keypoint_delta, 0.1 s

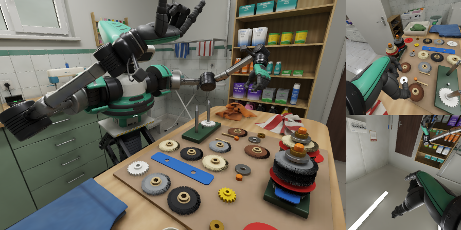R 30 -118 438, 48 -85 -20, 72 25 65, 72, tips 15 -12 123, 15 105 124, 6 44 74, -10 40 66, -22 39 59. L 345 183 771, -42 91 -3, -6 1 100, 24, tips 17 -20 106, 17 -74 108, 6 -44 74, -10 -40 66, -21 -39 60. Base. Camera 413, -1 35 94, 100 3 0

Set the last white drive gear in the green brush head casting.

R503488519532567421517518455t500500500i500500501m500500500r500500500l500499500 L500499500500500505501500496m500500500r500500500l500500500
